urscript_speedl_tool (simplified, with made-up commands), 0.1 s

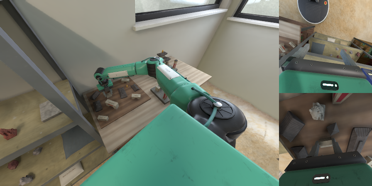R -264 599 520, 0 100 0, 83 0 55, 43. L -382 259 -66, 0 100 0, -75 0 -66, 110. Base. Head -41 48. Camera 1481, 0 75 67, 100 0 0

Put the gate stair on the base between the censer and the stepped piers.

right: speedl(in_tool([-0.005, 0.003, -0.055, 0.00, 0.00, 0.00]), a=5)
right: rq_move(177)
left: speedl(in_tool([0.000, 0.000, 0.000, 0.00, 0.00, 0.00]), a=5)
left: rq_move(0)
set_base([0.000, 0.000, 0.00])
set_head([0.00, 0.00])
